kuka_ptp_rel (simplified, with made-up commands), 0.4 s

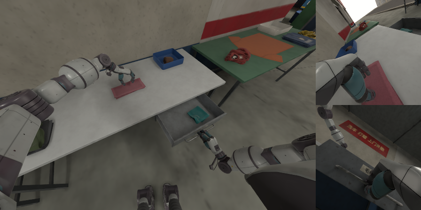R joints 50 58 -121 83 -98 -94 162, 417 -369 679, 85 34 -41, 38 15 91, 0, tips 22 51 152, 30 64 154, 6 62 153. L joints 81 35 -73 63 98 -54 -49, 856 177 872, 1 -1 -100, -44 90 -1, 51, tips 22 -22 153, 30 -94 154, 6 -94 155. Torso joints 523. Base. Head -6 54. Camera 156 -7 1487, 58 -6 -81, -10 -100 0

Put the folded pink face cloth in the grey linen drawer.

L: PTP_REL {A1 -0.07, A2 -0.41, A3 0.35, A4 -1.35, A5 0.38, A6 -0.32, A7 -1.16}
L: GRIP(51.0)
